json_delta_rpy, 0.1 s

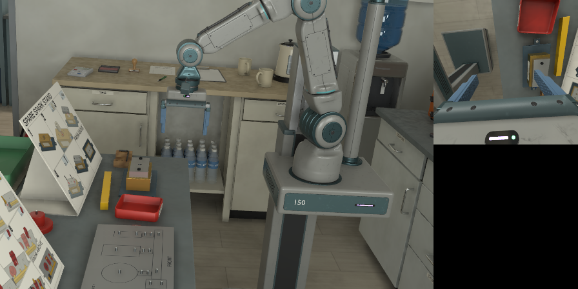R 96 -420 216, 0 0 -100, 0 -100 0, 110. Base. Camera 1637 -484 734, -94 10 -34, 7 99 9

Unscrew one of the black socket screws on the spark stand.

{"base": {"forward": -11.8, "left": 0.0, "turn_left": -0.4}}
